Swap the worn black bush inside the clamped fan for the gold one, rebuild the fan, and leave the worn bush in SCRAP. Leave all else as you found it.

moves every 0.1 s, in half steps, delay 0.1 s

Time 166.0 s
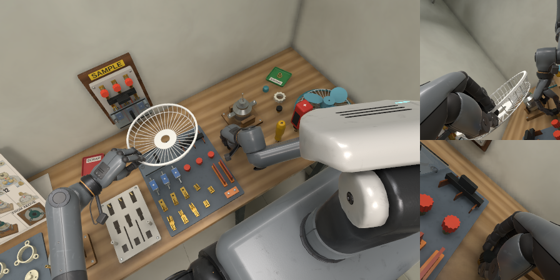C560 R499725374500600500448500586018t517529624i525564624m506563623r487542558e602664351 L430676336543573553454568443000t517458623i524446624m506449624r486457557e428659217

R500502500t500501500i500499500m500499500
Rt500499500i500501500m500501500
Rt500499500i500502500
Rt500498500i500502500m500502500
R500496500t500498500i500503500m500503500
R500478500t500494500i500505500m500506500r500500501
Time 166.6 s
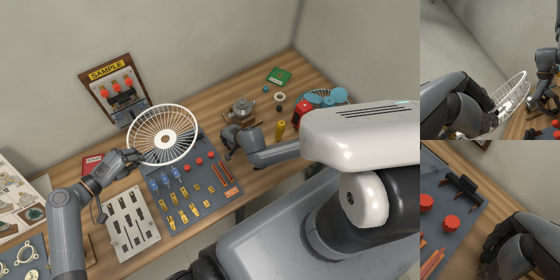C560 R499726374500600500448500586021t517528624i525566624m506564624r487542558e602664351 L429676336543573553454568443000t517458623i524446624m506449624r486457557e428659217

R502456500500498500500t500490500i501511500m500511501r500499504
R504438506500490500500t500487500i501513500m500514501r500499505
R505430518500484500500r500499506
R510430531500478500500r500499505
R517436545500472498500e533430532
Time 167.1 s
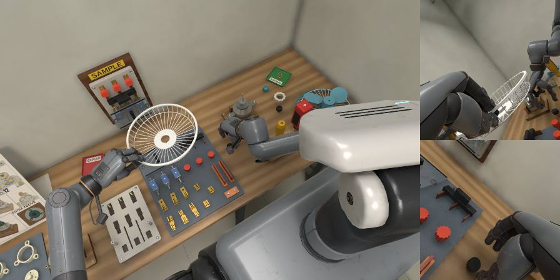C560 R500713376500600500443500582048t517515624i527579624m506579625r487541563e605659355 L429676335543573553454568443000t517458623i524446624m506449624r486457557e428659217

R523442558500468498500
R523450568498468500500
R526456576498466500500
R530462580500466500500
R530468580500470500500
